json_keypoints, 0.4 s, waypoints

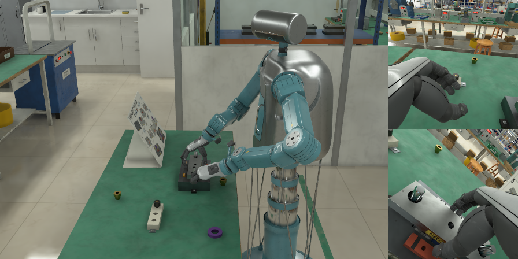R 411 1 74, -1 5 -100, 100 0 -1, 71, tips 15 5 125, 24 91 125, 6 90 126. L 374 269 147, 30 -62 -73, -90 -44 0, 29, tips 15 -25 124, 23 -68 125, 7 -69 125. Base. Camera 308 1810 983, 5 -93 -38, -100 -5 -1
{"right": {"points": [411.6, -4.9, 194.0, 365.4, 0.9, 74.5, 456.0, 1.1, 73.8], "thumb": [15.4, 4.6, 124.6], "index": [23.9, 90.7, 125.5], "middle": [6.4, 89.7, 125.6]}, "left": {"points": [338.2, 343.3, 234.6, 352.6, 258.6, 147.3, 396.3, 279.9, 147.4], "thumb": [15.4, -24.8, 124.1], "index": [23.4, -68.2, 124.9], "middle": [6.5, -68.6, 125.4]}, "base": [0.0, 0.0, 0.000]}

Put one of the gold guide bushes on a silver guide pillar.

{"right": {"points": [412.2, -8.9, 262.3, 365.5, -3.1, 142.8, 457.0, -3.0, 142.1], "thumb": [15.4, 3.7, 124.5], "index": [24.0, 90.0, 125.4], "middle": [6.4, 90.8, 125.5]}, "left": {"points": [338.3, 343.1, 234.6, 352.8, 258.6, 147.2, 396.3, 279.9, 147.3], "thumb": [15.5, -24.5, 124.1], "middle": [6.5, -68.4, 125.4]}, "base": [0.1, 0.0, 0.000]}
